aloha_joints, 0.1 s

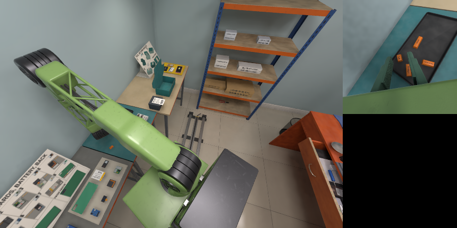R joints -9 67 127 -149 61 9, 810 11 76, 69 -34 -64, -45 -89 0, 36. Torso joints 877. Base. Camera -12 137 992, 40 -48 -78, -77 -64 0
[-0.160, 1.162, 2.209, -2.603, 1.068, 0.157, 0.35, 0.877, 0.000, 0.000, 0.000]

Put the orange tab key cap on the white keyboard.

[-0.143, 1.191, 2.145, -2.627, 1.050, 0.122, 0.35, 0.877, 0.000, 0.000, 0.000]
